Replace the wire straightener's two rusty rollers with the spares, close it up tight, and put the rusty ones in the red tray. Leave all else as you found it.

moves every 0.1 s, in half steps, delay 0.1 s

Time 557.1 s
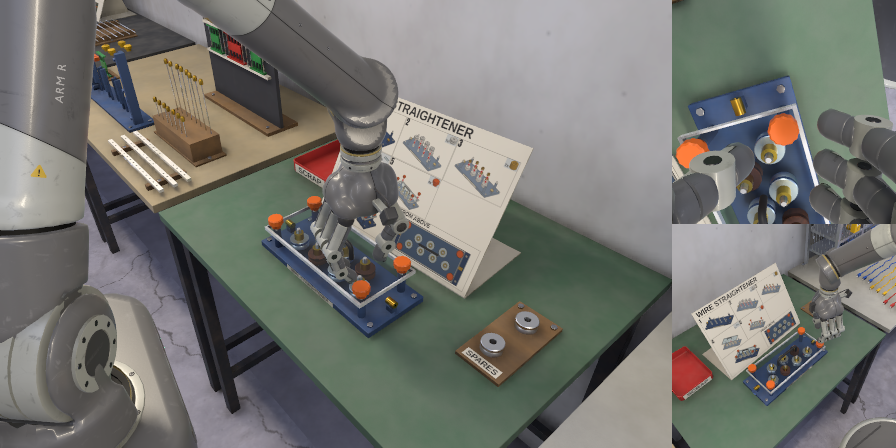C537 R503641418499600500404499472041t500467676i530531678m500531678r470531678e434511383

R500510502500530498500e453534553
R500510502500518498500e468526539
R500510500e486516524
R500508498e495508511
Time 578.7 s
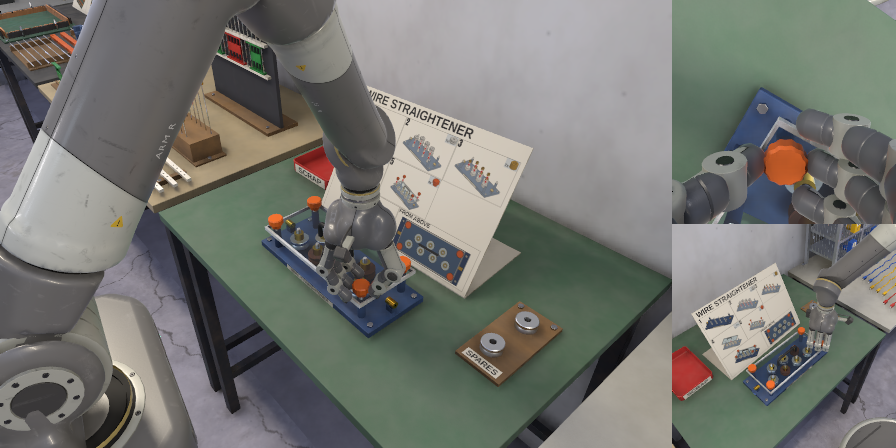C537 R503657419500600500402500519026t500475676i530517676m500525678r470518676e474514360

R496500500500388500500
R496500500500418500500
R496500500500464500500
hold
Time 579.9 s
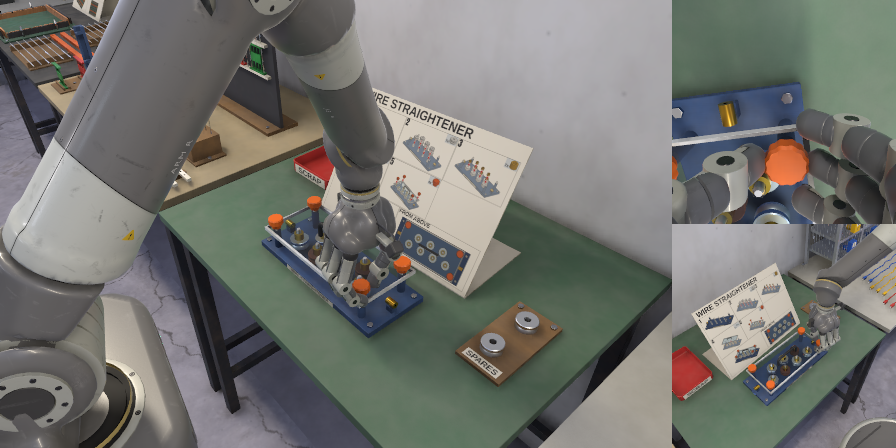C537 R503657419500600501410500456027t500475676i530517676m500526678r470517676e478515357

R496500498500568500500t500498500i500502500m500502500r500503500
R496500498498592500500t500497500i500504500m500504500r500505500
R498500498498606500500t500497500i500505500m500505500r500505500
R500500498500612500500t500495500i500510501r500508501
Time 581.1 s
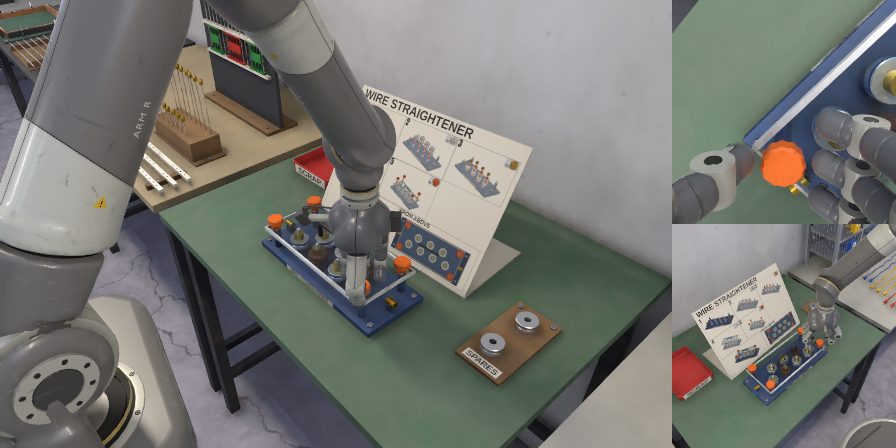C537 R503657419500600500537500593040t500467676i530530678m500530678r470530678e462512371

R500500500500616500500
R500500500500616500500
R500500498500618500500
R500500498500616500500e465504530
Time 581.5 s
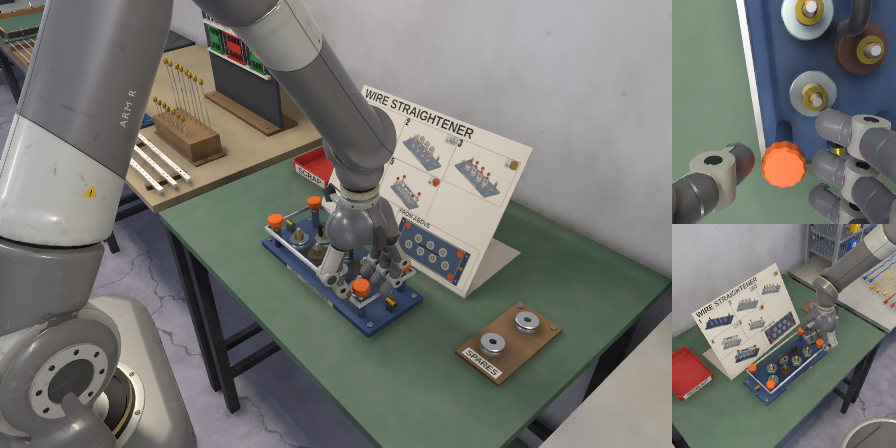C537 R503657419500600500596500528040t500467676i530530678m500530678r470531678e456512376

R500500500500616500500
R500500502500616500500
R500500500500616500500
R500500498500616500500
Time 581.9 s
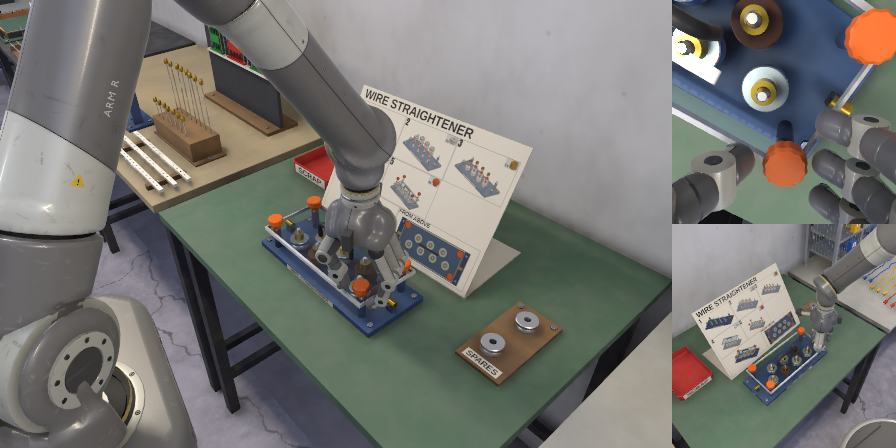C537 R503657419500600501582501443040t500467676i530530678m500530678r470531678e449514382

R500500500498616500500
R500500500498616500500
R500500500500616500500
R500500500500616498500
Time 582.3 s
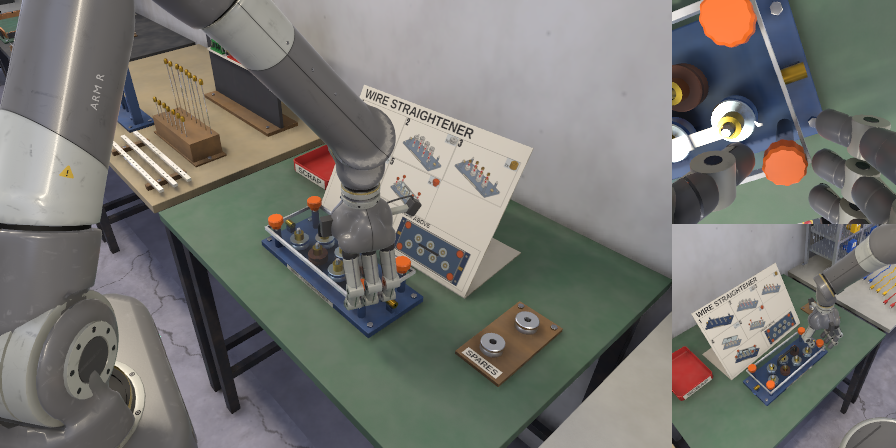C537 R503657419499600500506500400040t500467676i530530678m500530678r470531678e441517389

R500500498500616498500
R500500500500616500500
R500500500500616500500
R500502500500616500500
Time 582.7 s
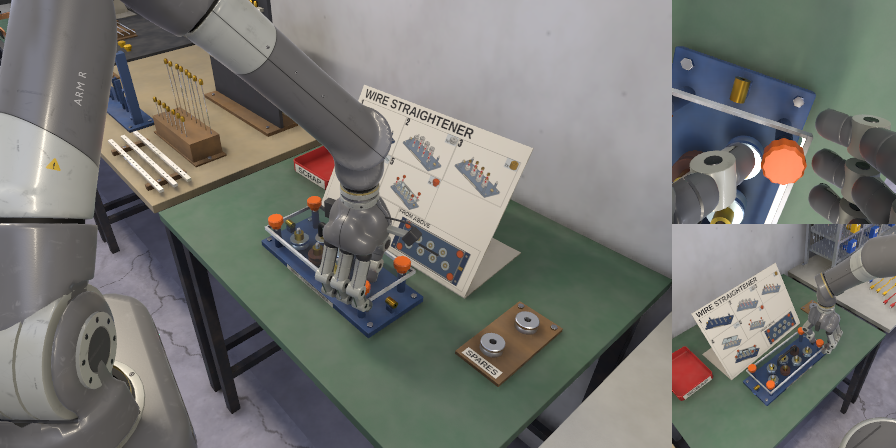C537 R503657419500600501426500433040t500467676i530530678m500530678r470531678e432522397

R500502500498614500500
R500500500500580500500
R500500500500534500500
hold
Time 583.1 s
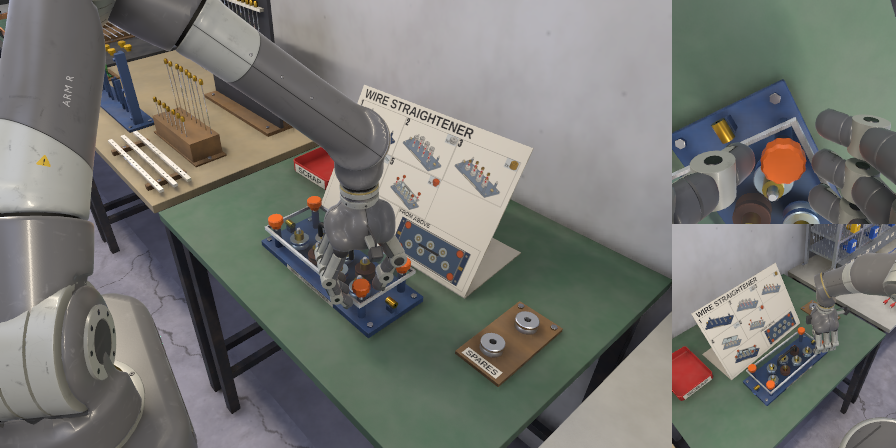C537 R502657419500600500401500486040t500467676i530530678m500530678r470531678e426528403

hold
Rt500502500i500498500m500498500r500499500
Rt500511500i500490500m500490500r500490500
Rt500512500i500489500m500488500r500488500
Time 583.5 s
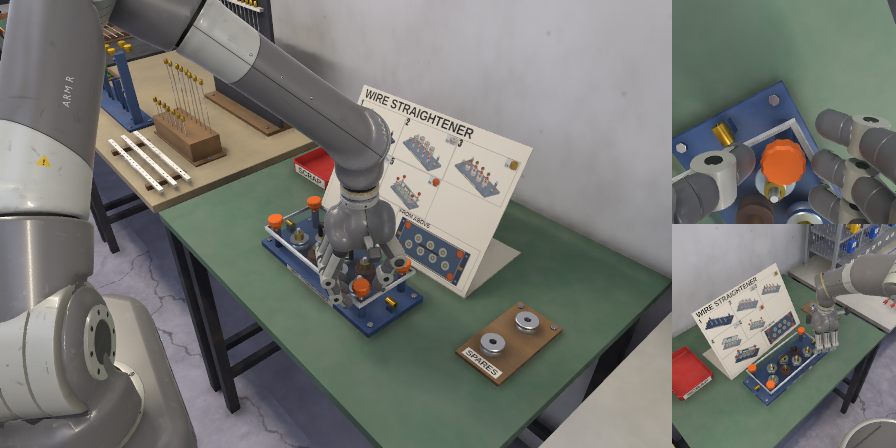C537 R503657419500600500401500486035t500469676i530528678m500528678r470529678e426528403

Rt500502500i500499500m500499500r500499500
Rt500504498i500500499m500498499r500501499
Rt500508497i500499499m500495498r500500499
R500500500500498500500t500512496i500496499m500493498r500496499
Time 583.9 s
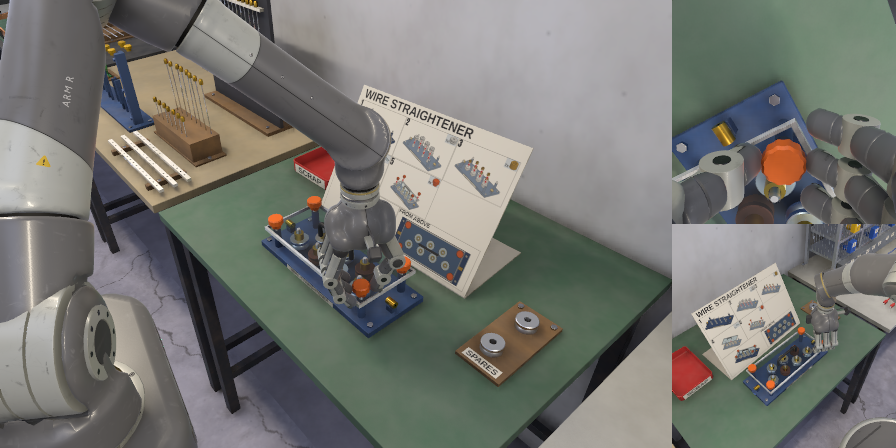C537 R503657419500600500401500485028t500473676i530523677m500525678r470524677e426528403

R500500500500472500500i500496499m500494498
R498498500500436500500t500511496i500496499m500492498r500496499
R498498500500406500500t500511496m500491497r500497499
R498498498500390500500
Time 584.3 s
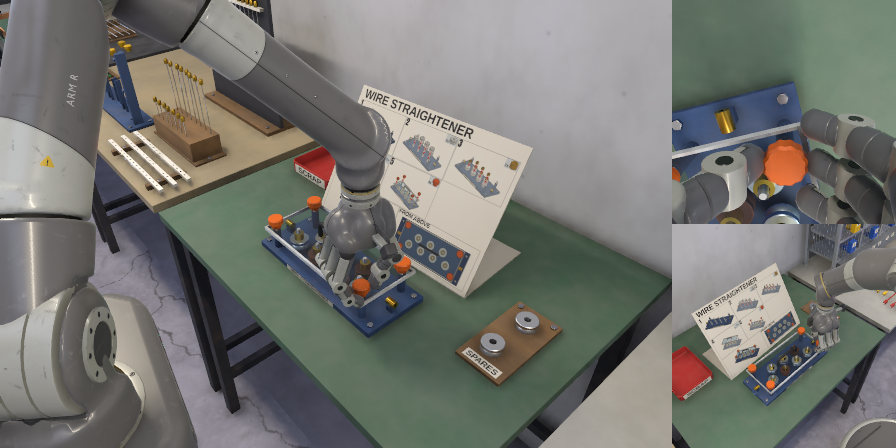C537 R503658419500600500416500445027t500475676i530519677m500525678r470520676e430524399

R498498498500382500500i500498500
R498498498500380500500
R498498498500382500500
R498498498500382500500
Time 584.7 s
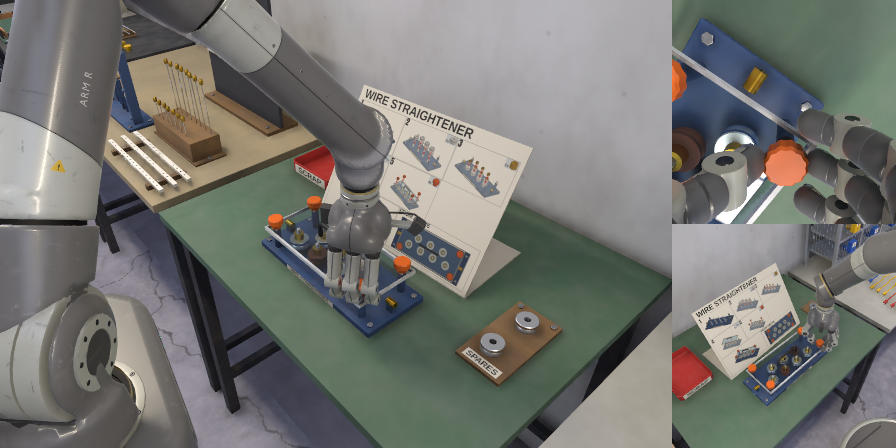C537 R503657419500600500490500401026t500475675i530517676m500525678r470519676e439518391

R500498498500380500500
R500498498500380502500
R500498498500382502500
R500498498502384500500
